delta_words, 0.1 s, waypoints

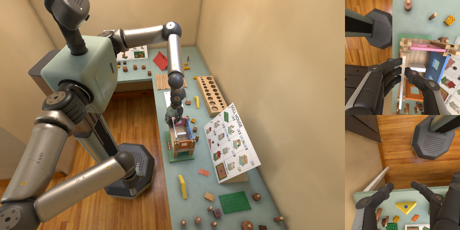R -169 845 240, -1 100 0, -16 -1 99, 37, tips 0 -29 145, 23 102 129, 0 26 147, -23 101 131. L 20 798 591, -8 100 -2, 99 8 15, 0, tips 0 11 144, 23 -7 146, 0 -7 147, -23 -6 146. Base. Camera 1035, 2 78 63, 100 -2 0

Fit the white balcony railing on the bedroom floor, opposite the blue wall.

R right 0 tipaway 0t500500500i500500500m500501500r500502497 L down 7 tipright 1t500480491i500513494m500515493r500513493 B500500500
